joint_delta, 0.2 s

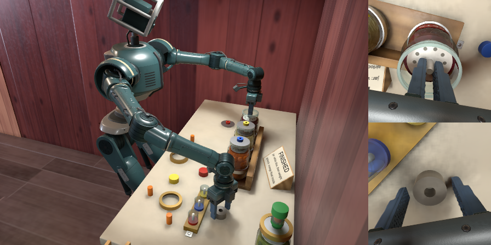R joints 75 43 -96 53 -89 70 -139, 563 -394 24, 1 0 -100, 50 86 0, 64. L joints 84 25 -83 68 83 -92 42, 574 153 172, 0 0 -100, 0 100 0, 12. Torso joints 402. Base. Camera 686 -1163 791, -29 83 -47, 94 34 2

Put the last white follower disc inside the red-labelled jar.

L499500500500500501503498 B500500500
